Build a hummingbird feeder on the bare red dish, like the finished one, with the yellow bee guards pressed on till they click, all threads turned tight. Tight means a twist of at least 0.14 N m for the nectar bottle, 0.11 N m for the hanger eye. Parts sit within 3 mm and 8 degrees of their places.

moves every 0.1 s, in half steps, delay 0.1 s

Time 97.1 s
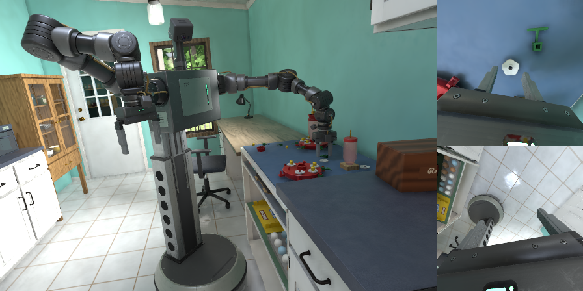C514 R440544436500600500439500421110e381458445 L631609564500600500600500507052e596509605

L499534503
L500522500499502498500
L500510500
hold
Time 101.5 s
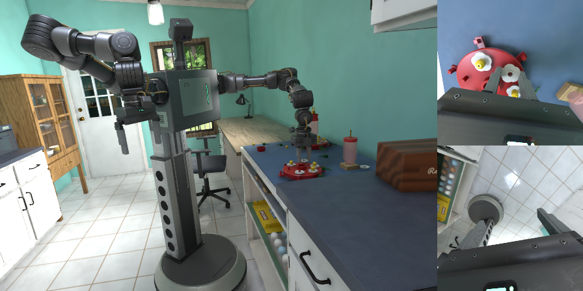C514 R440544436500600500439500421110e381458445 L596604538500600501599500517036e593507592

L500512500
L500512500
L501512502497500499511
hold
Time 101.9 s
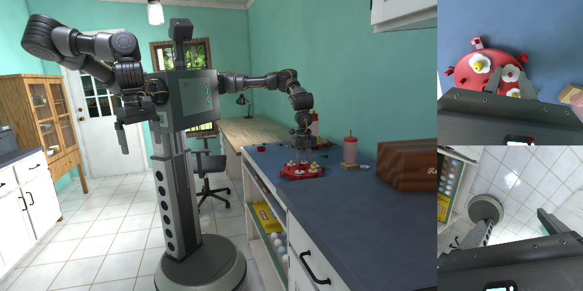C514 R440544436500600500439500421110e381458445 L596606538500600500599500517036e593508591

L500502500500500500500
hold
hold
hold
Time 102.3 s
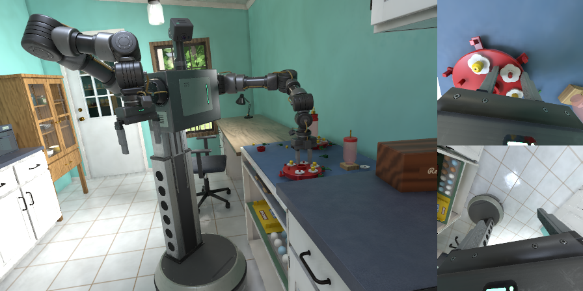C514 R440544436500600500439500421110e381458445 L596607538500600500599500517047e593509592

hold
L501480502
L501460508500500500482
L504448535
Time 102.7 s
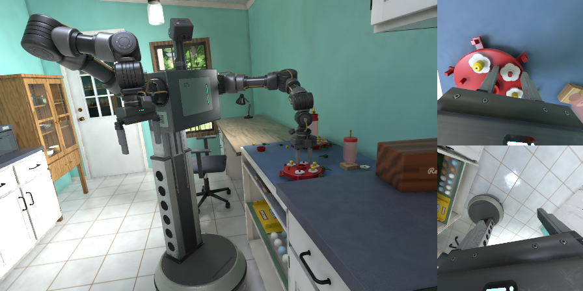C514 R440544436500600500439500421110e381458445 L596604538500600500599500517047e593508592

L507452571500498500500
L511468596e517470595
L512484608e512480604
L512498613e508492605
